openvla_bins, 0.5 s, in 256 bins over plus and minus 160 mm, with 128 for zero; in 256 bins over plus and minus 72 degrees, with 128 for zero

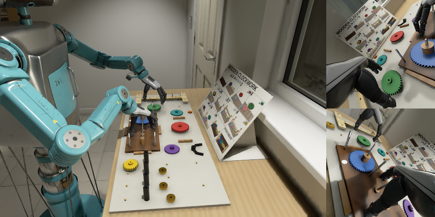R -91 95 983, 1 89 45, 83 -26 49, 94, tips 15 -8 124, 24 101 126, 6 102 125. L -51 -43 1204, 1 89 45, -96 -12 25, 86, tips 15 4 124, 24 -97 125, 6 -97 125. Base. Camera 564, -1 -89 -45

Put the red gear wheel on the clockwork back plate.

128 115 121 128 128 128 250 128 128 128 128 128 128 128 128 128 128 128 128 128 128 128 227 128 128 128 128 128 128 128 128 128 128 128 128
